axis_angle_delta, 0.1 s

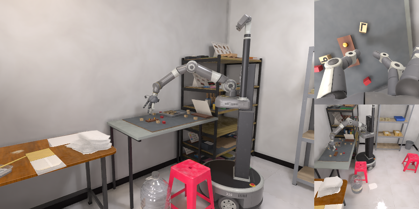R 812 149 94, 27 16 -95, 66 -75 6, 34, tips 0 -30 176, 30 124 157, 0 28 178, -30 124 157. Base. Camera 27 1887 491, 37 -91 -17, -93 -37 -1

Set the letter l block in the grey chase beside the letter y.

position: 3.4 4.1 -0.4; rotation: 0.40 -0.55 -0.74 5.8; gripper: 3.4; thumb: 0.0 0.0 0.0; index: 0.0 0.0 0.0; middle: 0.0 -0.1 0.0; ring: 0.0 0.1 -0.1
base: 0.0 0.0 0.0
